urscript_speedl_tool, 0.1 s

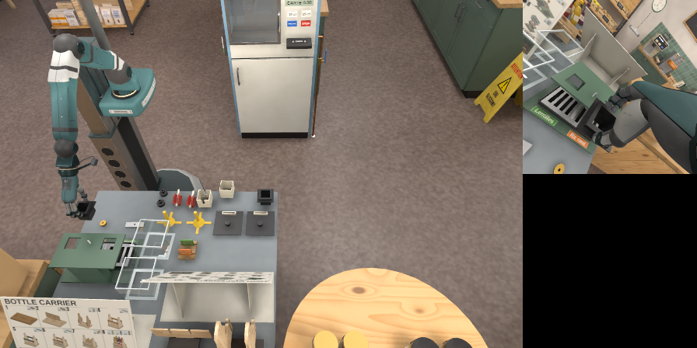R -744 1061 758, -2 100 -1, -7 -1 -100, 52, tips 15 12 125, 24 79 125, 7 80 125. Base. Camera 2067, -4 76 64, 100 5 0

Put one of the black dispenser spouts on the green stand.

speedl(in_tool([0.000, 0.000, 0.000, 0.00, 0.00, 0.00]), a=5)
rq_move(156)
set_thumb([0.000, 0.000, 0.000])
set_index([0.000, 0.000, 0.000])
set_middle([0.000, 0.000, 0.000])
set_base([-0.129, 0.000, -0.01])
